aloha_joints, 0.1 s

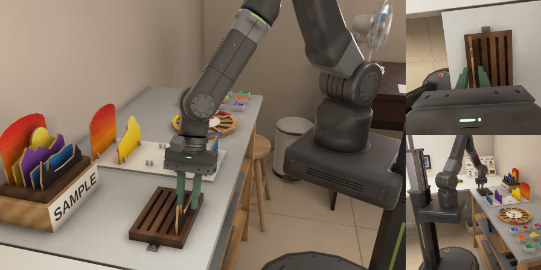R joints -70 46 95 28 28 -67, 239 462 851, -13 30 -95, 92 39 0, 22. Torso joints 477. Base. Camera -206 981 1344, 55 -71 -43, -79 -61 0
[-1.217, 0.800, 1.654, 0.495, 0.488, -1.171, 0.20, 0.477, 0.000, 0.000, 0.000]

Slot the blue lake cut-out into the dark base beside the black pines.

[-1.196, 0.708, 1.683, 0.450, 0.550, -1.137, 0.20, 0.477, 0.000, 0.000, 0.000]
